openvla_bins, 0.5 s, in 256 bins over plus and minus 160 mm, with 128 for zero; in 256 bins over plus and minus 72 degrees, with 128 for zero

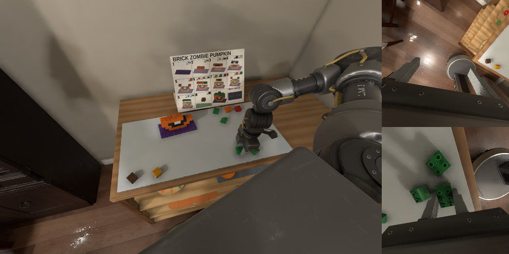R 234 104 674, 0 64 77, 8 77 -64, 31. L -573 73 251, 0 64 77, 87 -38 32, 110. Base. Head -30 50. Camera 614, 0 -64 -77

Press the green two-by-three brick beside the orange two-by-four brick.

69 67 118 128 124 122 0 128 128 128 128 128 128 255 128 128 128 128 128
